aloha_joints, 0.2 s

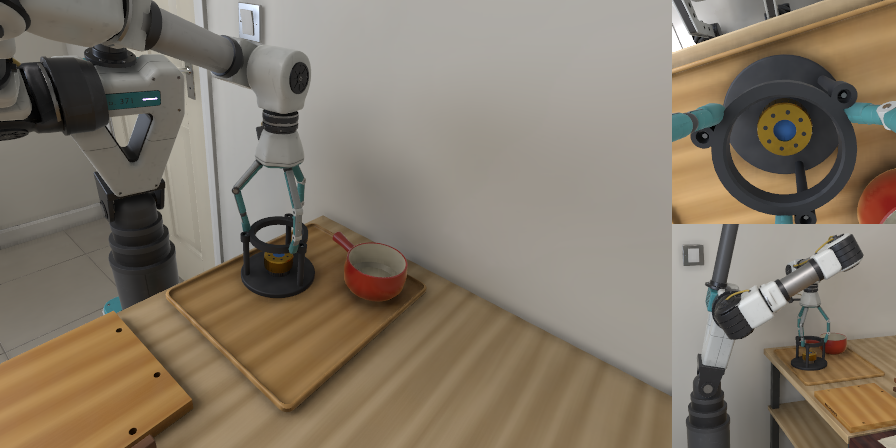R joints 134 6 -100 119 115 -71 56, 427 141 110, 1 0 -100, 65 76 0, 107, tips 0 -58 199, 51 30 200, -54 31 199. Torso joints 185. Camera 955 -234 518, -61 61 -51, 67 74 9
[2.345, 0.102, -1.747, 2.069, 2.012, -1.239, 0.976, 0.61, 0.000, -0.058, 0.199, 0.051, 0.030, 0.200, -0.054, 0.031, 0.199, 0.185]

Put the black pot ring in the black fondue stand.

[2.344, 0.102, -1.747, 2.069, 2.010, -1.238, 0.977, 0.60, 0.000, -0.058, 0.199, 0.051, 0.030, 0.200, -0.055, 0.031, 0.200, 0.185]
